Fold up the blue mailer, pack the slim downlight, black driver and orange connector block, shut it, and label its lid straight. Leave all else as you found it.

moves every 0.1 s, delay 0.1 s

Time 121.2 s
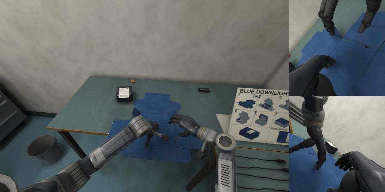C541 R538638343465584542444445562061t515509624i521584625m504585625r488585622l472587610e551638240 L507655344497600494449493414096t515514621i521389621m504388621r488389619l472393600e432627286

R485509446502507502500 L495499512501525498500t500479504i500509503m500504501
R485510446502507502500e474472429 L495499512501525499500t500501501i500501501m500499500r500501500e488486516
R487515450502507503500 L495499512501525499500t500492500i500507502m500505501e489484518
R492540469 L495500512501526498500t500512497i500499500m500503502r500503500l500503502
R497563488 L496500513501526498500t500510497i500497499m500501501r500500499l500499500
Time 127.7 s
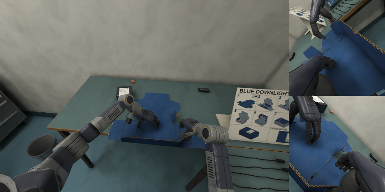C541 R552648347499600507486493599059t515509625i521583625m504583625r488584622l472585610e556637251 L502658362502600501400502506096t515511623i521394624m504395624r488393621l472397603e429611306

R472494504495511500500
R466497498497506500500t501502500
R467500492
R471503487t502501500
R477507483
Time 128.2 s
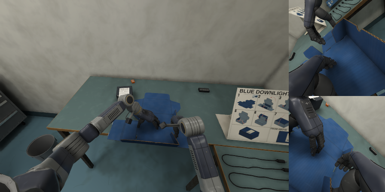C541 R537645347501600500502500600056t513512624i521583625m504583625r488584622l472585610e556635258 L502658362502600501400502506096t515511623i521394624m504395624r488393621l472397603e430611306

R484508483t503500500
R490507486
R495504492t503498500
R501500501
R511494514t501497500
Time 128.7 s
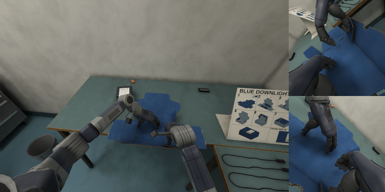C541 R529648340500600500502500600055t515513624i521583625m504583625r488584622l472585610e555637252 L502658362502600501400502506096t515511623i521394624m504395624r488393621l472396603e430611306

R522490521
R531490515
R536493505501499500500t499499500
R534497497503496500500
R527500493503495500500t499500500
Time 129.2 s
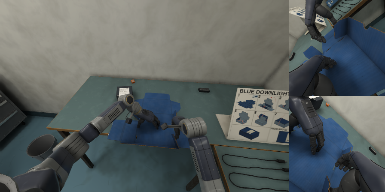C541 R542644346500600500501500600058t516510624i521583625m504583625r488584622l472585610e557636257 L502658362502600501400502506096t515511623i521394624m504395624r488393621l472396603e430611306

R514501495502496500500
hold
R500500501
hold
hold
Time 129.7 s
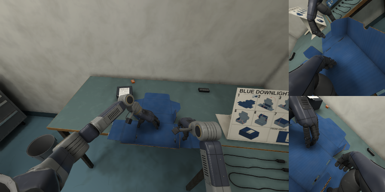C541 R549644345500600504495496600058t516510624i521583625m504583625r488584622l472585610e557637253 L502658362502600501400502506096t515511623i521394624m504395624r488393621l472396603e430611306

R503478504t499506500i500494500m500494500r500494500l500496500 L498505498t500502500l500498499
R506455509t499512500i500488500m500488500r500488500l500490500 L498499498t500503499i500499499m500497500r500499500
R507446510t500512500i500488500m500488500r500488500l500490499 L499494498t500503499i500498499m500497500r500498499l500497498e497495503
R507449509500499500500t500511500i500493500m500493500r500493500l500491499 L500491496t500501500i500499500m500499500r500499500l500499500
R503467511502490498500t500503500i500495500m500495500r500495500l500496500 L504493491500496501500r500501500
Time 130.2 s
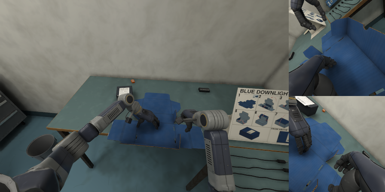C541 R551629347500600504495496600038t515520624i521573625m504573625r488573622l472576609e560633265 L502657361501600500400501507096t515513622i521393623m504393624r488392621l472394601e429610305

R500488514504480496500t500503500l500496500 L507497485500491501500r500501500
R499500516504475496500m500499500 L508499482500490500500
R498503518505474496500t501507498i500496499m500498499 L509499483500490500500
R498504518506473496500t500502500i500498500m500499500 L509499484500490500500
R498505517506473495500t500499500i500501500 L508500484500491500500
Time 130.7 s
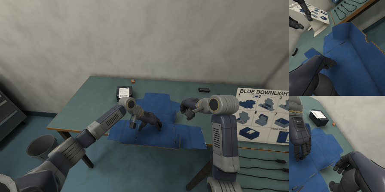C541 R551621356504599510461492592026t515526624i521567625m504568625r488569622l472570609e565627275 L505655354500600500400500492096t515514623i521393624m504392625r488392621l472394601e426614301

R499504517506473495500t499497501i500502500 L505504490500494500500
R498504517506473496500i500501500 L502509496
R498504518506474496500 L500513499
R498504518505473495500 L499514499
R499504518505473495500 L499512499
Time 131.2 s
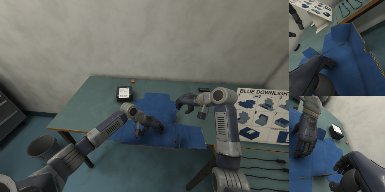C541 R550623367503597523420489559027t515526624i521568625m504568625r488569622l472570609e570622282 L508658350501600500401501483096t515514623i521393624m504393624r488392621l472394601e426618296

R499505518506473495500 L499511499
R499505519506473495500 Lt501499500m499500502
R499507519505475496500
R496522517504483497500
R493538513502492498500
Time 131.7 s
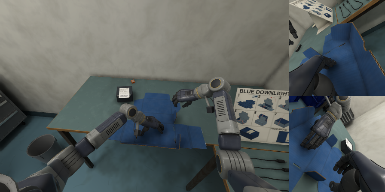C541 R549626378498594533401494511027t515526624i521567625m504568625r488569622l472570609e574611294 L508658351503600501401503483096t515515622i521393624m505393624r488392621l472394601e426619296

R494549509 Lm498499502
R497549506t500505500i500496500m500496500r500495500l500496500 Lt501497501
R499531502t500506500m500495500l500495500 Lm497499502
R500509500i500495500m500495500r500494500l500495500
R500501500t500505500i500495500m500495500r500494500l500495500
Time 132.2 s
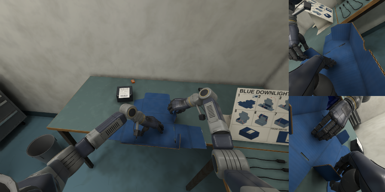C541 R546648383497594534400495504020t515529625i521565625m504565625r488565622l472567609e571612293 L508658351503600501401503483096t515514622i521393624m505393624r488392621l472394601e426619296

Rt500505500i500495500m500495500r500495500l500495500
R501500500500499500500t500505500i500495500m500495500r500494500l500495500 Lt500497502
Rt500505500i500495500m500494500r500494500l500495500
Rt500505500i500495500m500494500r500494500l500495500 Lt501496501m497499501
Rt500505500i500495500m500494500r500495500l500495500
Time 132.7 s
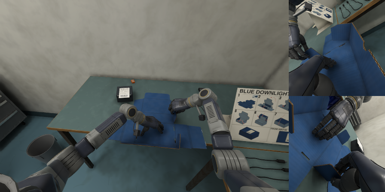C541 R547648383497594535400495503006t515536625i521557625m504557626r488556622l472559609e571612294 L508658351503600501401503483096t515514622i521393624m505393625r488392621l472394601e426619296

Rt500505500i500495500l500495500
Rt500504498i500498499m500499499r500496500l501495500
Rt501510496i499496498m500498498 Lm496499501
Rt502515494i499494497m501497498
Rm501496498l500499500 Lm496498501
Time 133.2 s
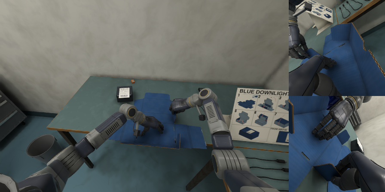C541 R547648383497594535400495503000t515539624i521554626m504553626r488550622l473552609e571612294 L508658351503600501401504484096t515513622i521393624m504393625r488392621l472394601e426619296

Ri500492497m501495498r500499500l500499500
Rt501513495
Lt501499500
R500500500 Lt500501499
Lt500503498
Lt500504498
hold
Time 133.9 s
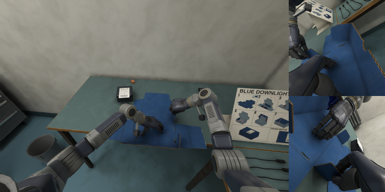C541 R546648383497594535400495503000t515540624i521554625m505553626r488548622l473550609e571612294 L508658351504600501401504484096t515513621i521393624m504393625r488392621l472394601e426619296

R500498497503500500500 Lm497497501
R500495493507501500500
R500494490512501500500
R499494487518501499500
R498494483523501499500
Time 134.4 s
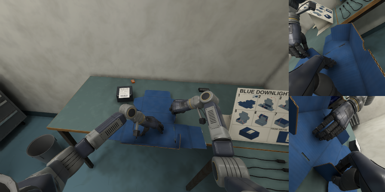C541 R546646381497590544400495504000t515540624i521554625m505553626r488548622l473550609e571618287 L508658351504600501401504484096t515516620i521393624m504393625r488392621l472394601e426619295

R497494480524501499500 Lm497496501
R497495479515500500500
R497495479505500500500t502513495m500494497
R495497479
R493500478
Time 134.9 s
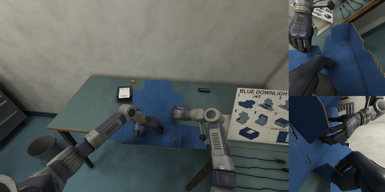C541 R545642372499571570400495504000t515540624i521553625m504553626r488548622l473550609e566631268 L508658351504600501401504484096t515516620i521393624m504393625r488392621l472394601e426619295

R493503479
R493505481 Lm496496501
R494507483496499500500
R494508485492499501500
R495508487491499501500t504514495i499493497m500496498
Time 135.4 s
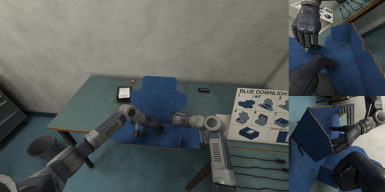C541 R542643363499572569400495504000t514539624i521553625m504553625r488548622l473550609e563634260 L508658351504600502401505484096t515516620i521393624m504393625r488392621l472394601e426619296

R495509489492499500500 Lm497496500
R497510492494499500500t505515495r501497498
R498510493496499501500 Lm497495500
hold
R499505498498500500500
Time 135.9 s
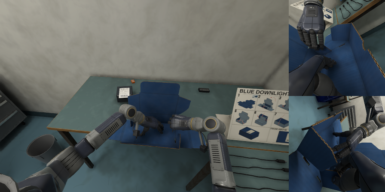C541 R541646357498578562400495504000t514539624i521554625m504552625r488549622l473550609e562635259 L508658351504600501401504484096t515516620i521393624m504393625r488392621l472394601e426619296

hold
hold
R500508499t505519493i499489496r500498499 L500503499t501502498i500499499m497494499r500498499l500499499
R500511498t506531485i499482492m500493497r500497498 L500497499t500503498
R501510498t508540476i498476487m501490495r501495497 L501493500t500501500m498496499e499492509
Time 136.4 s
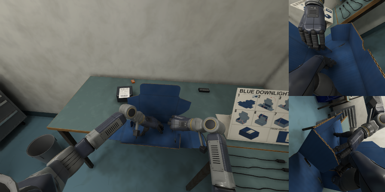C541 R540647357499579562400495504000t515540624i521555626m504552625r488549621l473550609e562635258 L508658351503600501401503484096t515517619i521393624m503390625r487392621l472394601e426619296

Ri500474486 L499487499500499502500t500497503i500496498m501500500l500499499e496493507
Rm501489494 L491473498501493500500t500506498i500487493m502494495r500491495l500491494e490497498
Rt507537478m500488494 L483458496503487499500t503513492i500482489m503491491r500487491l499488490e485499492
L480451495503484498500t500512492m502490491e484499492
L481454494503483498500t500507495i501489492m501494495r500493495e486499493
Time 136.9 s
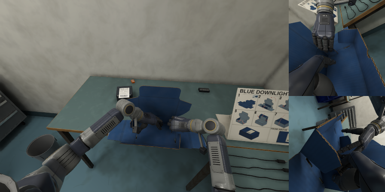C541 R540648356498579562400495504000t516543623i521555626m504552625r488549621l473550609e561635257 L505649350501600502403502476096t515520620i520390623m503384621r487386617l472388597e422617295

L485472492503478498500t498502497i501496496
L489490490503472498500i500499499l499496496
L491497488503469498500t499500500i500501500
L492498487504468497500
L492498487504468497500
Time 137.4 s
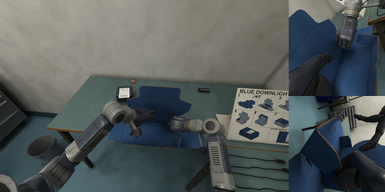C541 R540648356498579562400495504000t515543623i521555626m503552625r488549621l473550609e562635257 L496633345503599510426509434096t515530612i521377613m504376614r487376611l471383592e420623285

L492498488503469498500
L493498488503469498500e517511486
L493499488503469498500e516509491
L492499488503469498500e517506496
L492499488504469498500e516504502
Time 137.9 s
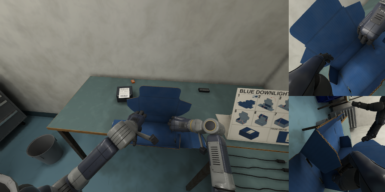C541 R540648356498579562400495504000t515543623i521555626m503552625r488549621l473550609e562635257 L491631339500598518477518404096t515530613i521377613m504376614r487376611l471382591e429632274

L493502489504471498500e515502503
L494507490505474499500e512502501
L496513494505484500500e506504489
Rt506536478i498473485m502489494r501496498 L499518498505495502500
L500520500505500502500
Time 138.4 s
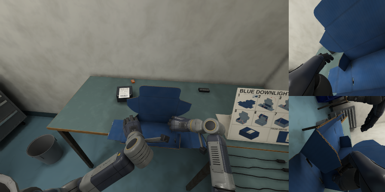C541 R540648356498579562400495504000t515543623i521555626m503552625r488549621l473550609e561635257 L487633334494596526525527407096t515530613i521377613m504376614r487376611l471381591e436634272

L501520500506500502500e503507462
L501519500506500502500e500504470
R500508499 L502521502504501501500
L501525504
L501516508e494499506
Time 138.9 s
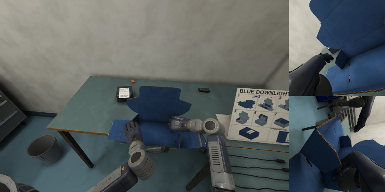C541 R540648357498578562400495504000t516543623i521555626m506552625r488549621l473550609e561635257 L487645335490593535524536410096t515530613i521377613m504376614r487376611l471381591e435636257

L501499513499500500500e510502503
L502490513497500499500e512501508
L502489513497500499500e504497521
L501490514498500500500l500499499e498495529
L501491514498500500500t501500500e496493529
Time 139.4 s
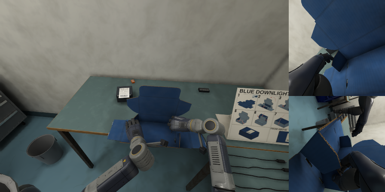C541 R540648357498578562400495504000t516543623i521555626m506552625r488549621l473550609e561635257 L488646341491594533525534409096t515530613i521377613m504376614r487376611l471381591e436636263

L501492514498500499500e497493526
L501493515498500499500
L501497513495500499500
L500502510492500498500
L500504505490500497500t500499499
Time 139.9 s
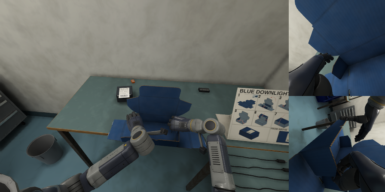C541 R540648357498578562400495504000t516543623i521555626m506552625r488549621l473550609e562635257 L488642349492596527525528407096t515530613i521377613m504376614r487376611l471380590e435632277

L500506502489500497500
L500507501491500497500
Rt505535479i497472485r500496498 L499508501493500498500
L499506500495500499500t500499501
L500505500t500497502i500504502m500504502r500507505l501505505
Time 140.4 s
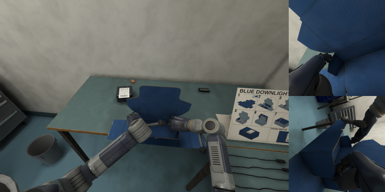C541 R540648357498578562400495504000t516543623i521555626m506552625r488549621l473550609e561635257 L488645350498599510526510404096t515531611i521377613m504375613r487376611l471380590e436630282

hold
hold
hold
hold
R500505499 L500507499
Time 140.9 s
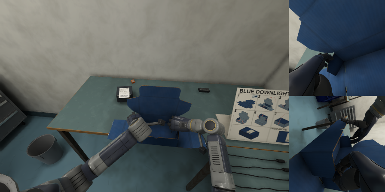C541 R540648357498578562400495504000t516543623i521555626m506552625r488549621l473550609e562635258 L489645351498600510526510404096t515530612i521377613m503375613r487383615l472385595e436630283

R500503499t504528486i498478489m499491495r501497499 L500508499
Rt501510496i499492497m499497498r500499500
Rt500499500i500501500m500501500r500501500l500501500
Rt500498500i500502500m501502500r500502500l500503500
Rt500497500i500503500m501503500r500504500l500504500
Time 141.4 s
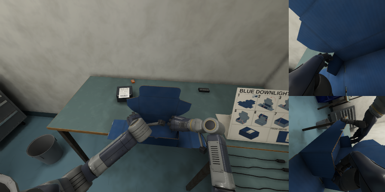C541 R540648357498579561400495504000t515541624i521557626m505554625r487550621l473551609e562635258 L488645351498599510526511404096t515530612i521377613m503375613r487383616l472385595e436630282

Rt500496500i500503500m501504500r500505500l500505500
Rt500487500i500511499m500514500r500517501l499516500
Rt500488501i500509499m499512500r500514500l500511500
Rl500508500
Ri500501500m499502500r500504500l500506500
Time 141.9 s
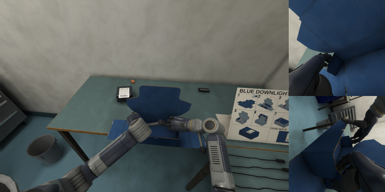C541 R540649356498580561400495504021t515530624i521566625m506566625r488564622l472564609e561635258 L488645351498599510526511404096t515530612i521377613m503375613r487383616l472385595e435630282

Rm499500500
Rr500501500
hold
hold
R500496498
R500480486
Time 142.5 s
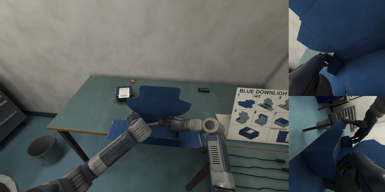C541 R540649356498580561400495504026t515526624i521567625m504568625r488568622l472570609e562635258 L488645351498599510526511404096t515530612i521377613m503375613r487383616l472385595e435630282

R504466474t500496500i500504500m500504500r500504500l500504500
R522469478t500490500i500509500m500509500r500509500l500509500 L499508499
R541481488498500502500
R544495489492498509500
R538507485486497516500i500502500
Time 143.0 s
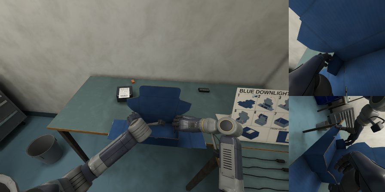C541 R550636348498580560400494504041t515519625i521575625m504575625r487576622l472578609e563635258 L489645351498599510526511404096t515530611i521377613m503375613r487383616l472385595e436630283

R533512482483497520500
R531513480482497521500
R530514480482497522500e522491508
R530514481482496522500e529488505
R531515481481496521500e535486502
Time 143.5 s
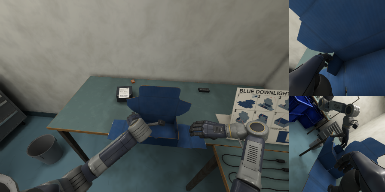C541 R567642337463587533409459505045t515517624i521577625m504576625r487577622l472579609e573631263 L488645351498599510526511404096t515530611i521377613m503375613r487383616l472385595e435630282

R529519482483497519500e541483496
R520533483489498512500e534486488
R509545486e517493489
R499539495
R493525505
